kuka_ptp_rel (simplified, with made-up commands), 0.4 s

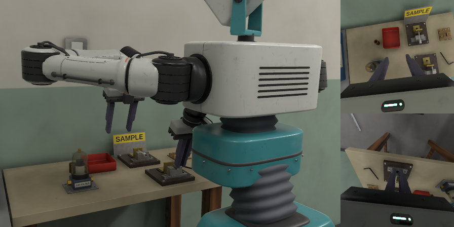R joints 79 6 -97 123 -123 100 119, 331 18 875, 38 -2 -92, 5 100 0, 11. L joints 96 51 -89 124 -106 85 71, 468 185 983, 39 -2 -92, -4 -100 0, 63. Torso joints 360. Base. Camera -609 636 1249, 84 -51 -18, -52 -86 2

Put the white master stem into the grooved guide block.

R: PTP_REL {A1 0.66, A2 -0.68, A3 -2.40, A4 -0.32, A5 -0.39, A6 -1.84, A7 1.52}
R: GRIP(8.5)
L: PTP_REL {A1 -0.12, A2 0.03, A3 -0.08, A4 0.05, A5 -0.17, A6 -0.10, A7 0.05}
SET_torso({t1 1.1})
